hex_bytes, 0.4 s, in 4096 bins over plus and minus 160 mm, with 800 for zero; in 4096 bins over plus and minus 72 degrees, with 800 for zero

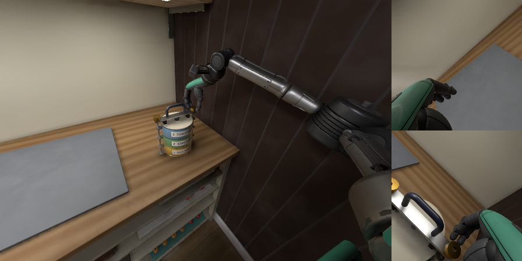R 5 262 524, 1 100 0, -69 1 72, 30, tips 15 24 124, 24 69 125, 6 69 125, -10 40 61, -22 40 55. L -437 147 116, 0 100 0, 52 0 -85, 96, tips 15 12 123, 21 -106 124, 4 -106 125, -13 -107 122, -28 -104 102. Base. Camera 460, 3 59 81, 100 -5 0

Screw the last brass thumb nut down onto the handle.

8057F67FC7FE7FF45FB058008008008008008008008008007FF7FF81080280081E800800800800800800000800800800800800800800800800800800800800800800800800800
